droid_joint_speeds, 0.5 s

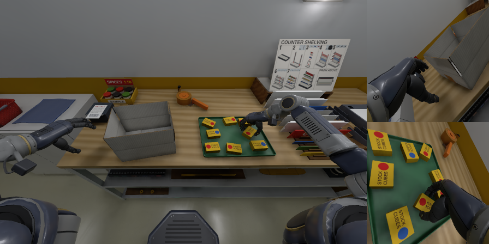R joints 65 74 -82 73 90 -72 -41, 526 -361 42, -12 -12 -99, 70 69 -17, 50, tips 15 14 124, 23 79 126, 7 79 126, -10 40 66, -21 39 60. L joints 103 45 -51 117 85 -84 -27, 383 380 178, 35 -13 -93, -87 32 -38, 84, tips 15 3 125, 21 -96 125, 4 -96 126, -13 -97 122, -28 -97 106. Torso joints 557. Base. Head 0 47. Camera 112 0 567, 67 0 -74, 0 -100 0

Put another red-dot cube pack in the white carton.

[0.00, -0.05, -0.02, -0.02, -0.04, 0.04, -0.02, 0.68, 0.001, 0.016, -0.002, 0.000, -0.006, -0.001, 0.000, -0.006, -0.003, 0.000, 0.000, -0.007, 0.002, 0.002, -0.008, 0.00, 0.00, 0.00, 0.00, 0.00, 0.00, 0.00, 0.13, 0.000, 0.000, 0.000, 0.000, 0.000, 0.000, 0.000, 0.000, 0.000, 0.000, 0.000, 0.000, 0.000, 0.000, 0.000, 0.000, 0.000, 0.000, 0.000, 0.00, 0.00]
